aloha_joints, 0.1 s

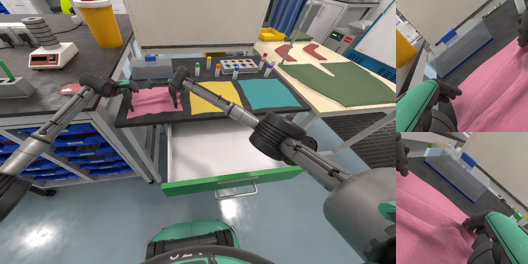R joints 70 7 -60 64 21 -60 47, 701 23 843, 18 5 -98, 98 11 19, 96, tips 14 -7 124, 21 106 124, 4 106 125, -13 107 121, -28 103 103. L joints 58 35 -43 79 35 -55 27, 701 212 844, 20 -6 -98, -98 8 -20, 96, tips 15 8 123, 21 -105 124, 4 -107 125, -12 -106 122, -28 -104 102. Torso joints 208. Base. Head -8 42. Camera 154 -12 1250, 61 -10 -78, -14 -99 2
[1.012, 0.612, -0.756, 1.385, 0.610, -0.952, 0.479, 1.00, 0.015, 0.008, 0.123, 0.021, -0.105, 0.124, 0.004, -0.107, 0.125, -0.012, -0.106, 0.122, -0.028, -0.104, 0.102, 1.230, 0.128, -1.055, 1.110, 0.365, -1.051, 0.821, 1.00, 0.014, -0.007, 0.124, 0.021, 0.106, 0.124, 0.004, 0.106, 0.125, -0.013, 0.107, 0.121, -0.028, 0.103, 0.103, 0.208, 0.000, 0.000, 0.000, -0.138, 0.733]

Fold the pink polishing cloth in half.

[1.000, 0.620, -0.755, 1.398, 0.603, -0.946, 0.488, 1.00, 0.016, 0.008, 0.123, 0.021, -0.105, 0.125, 0.004, -0.107, 0.125, -0.012, -0.107, 0.122, -0.028, -0.105, 0.102, 1.210, 0.143, -1.059, 1.152, 0.349, -1.064, 0.840, 1.00, 0.016, -0.016, 0.121, 0.021, 0.106, 0.125, 0.004, 0.106, 0.125, -0.013, 0.107, 0.121, -0.028, 0.105, 0.102, 0.208, 0.000, 0.000, 0.000, -0.138, 0.733]
